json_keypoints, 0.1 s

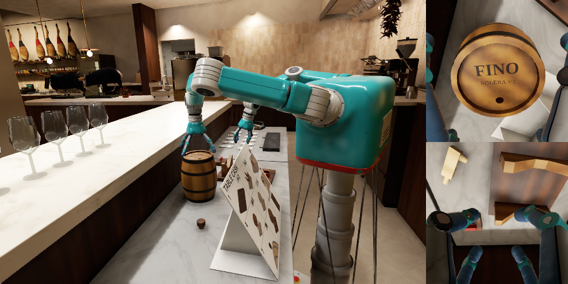R 516 -40 173, 22 14 -96, 29 93 21, 61, tips 0 -37 123, 37 0 123, 0 37 123, -37 0 123. L 503 313 223, -1 0 -100, 12 -99 0, 126, tips 0 88 113, 88 0 113, 0 -91 113, -88 0 113. Base. Camera -232 1028 555, 64 -71 -28, -75 -66 -4
{"right": {"points": [489.9, -57.8, 289.1, 504.4, -78.2, 165.0, 528.1, -2.7, 181.7], "thumb": [0.0, -37.1, 122.9], "index": [36.7, 0.0, 123.3], "middle": [0.0, 37.2, 123.0], "ring": [-36.9, 0.0, 123.2]}, "left": {"points": [503.9, 312.7, 342.9, 511.3, 240.4, 222.7, 494.4, 385.6, 223.2], "thumb": [0.0, 88.4, 112.6], "index": [88.2, 0.0, 113.2], "middle": [0.0, -90.8, 113.3], "ring": [-88.3, 0.0, 112.7]}, "base": [0.0, 0.0, 0.000]}

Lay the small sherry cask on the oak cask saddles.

{"right": {"points": [490.0, -57.7, 289.2, 504.6, -78.0, 165.1, 528.2, -2.9, 181.7], "thumb": [0.0, -37.0, 122.8], "index": [37.1, 0.0, 123.2], "middle": [0.0, 36.9, 123.0], "ring": [-36.7, 0.0, 123.2]}, "left": {"points": [504.1, 312.2, 342.8, 511.7, 240.1, 222.5, 494.7, 385.2, 223.2], "thumb": [0.0, 88.7, 111.9], "index": [89.0, 0.0, 113.2], "middle": [0.0, -89.8, 111.3], "ring": [-88.5, 0.0, 112.5]}, "base": [-0.2, 0.0, 0.001]}
